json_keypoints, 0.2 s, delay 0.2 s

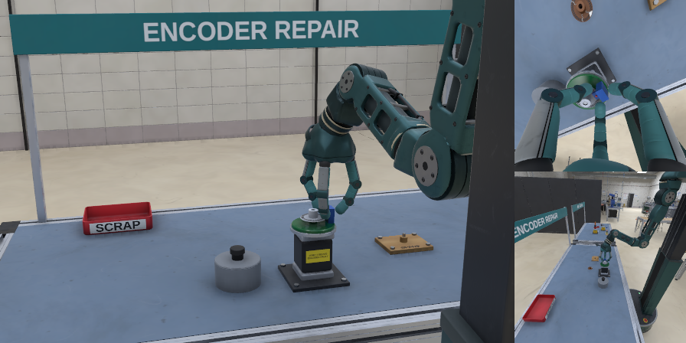R 454 120 139, 1 1 -100, -79 -61 -1, 30, tips 0 -23 153, 20 12 153, -20 12 153. Base. Camera -553 331 476, 96 -8 -25, -8 -100 -1
{"arm": {"points": [452.8, 119.5, 259.2, 473.2, 135.4, 139.4, 433.9, 104.9, 139.0], "thumb": [0.0, -23.0, 152.6], "index": [20.3, 11.7, 152.6], "middle": [-20.0, 11.6, 152.5]}, "base": [0.0, 0.0, 0.000]}

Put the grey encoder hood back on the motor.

{"arm": {"points": [452.7, 124.6, 281.0, 475.8, 142.9, 161.2, 430.8, 107.4, 160.8], "thumb": [0.0, -28.0, 152.6], "index": [24.3, 13.7, 152.6], "middle": [-24.0, 13.6, 152.5]}, "base": [0.2, 0.0, 0.000]}
